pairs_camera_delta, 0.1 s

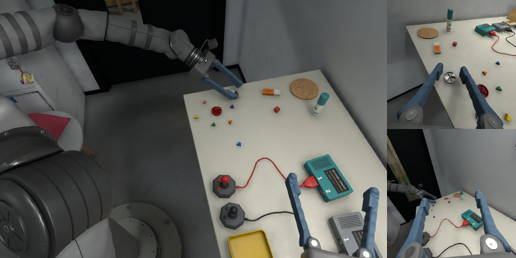R 252 109 477, 22 -79 58, 98 16 -16, 124. L 143 -139 907, 80 57 17, -44 76 -47, 46. Camera 727, -5 -54 -84

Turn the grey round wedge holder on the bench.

R: position x=+0 y=+0 z=+0 | L: position x=-1 y=+4 z=+6 rotation rx=+0.5 ry=-0.2 rz=+0.1
